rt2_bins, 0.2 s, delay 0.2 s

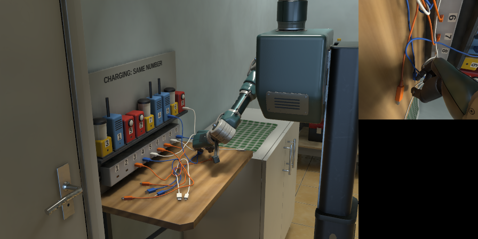R 445 -351 24, 11 -76 -65, 99 15 0, 10, tips 15 29 124, 15 64 125, 7 43 74, -10 40 66, -22 39 60. Base. Camera -146 1043 625, 43 -85 -29, -90 -44 -3

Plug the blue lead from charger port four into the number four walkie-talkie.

0 136 128 128 128 128 128 229 128 128 128 128 128 128 128 128 128 128 128 128 128 128 128 128 128 128
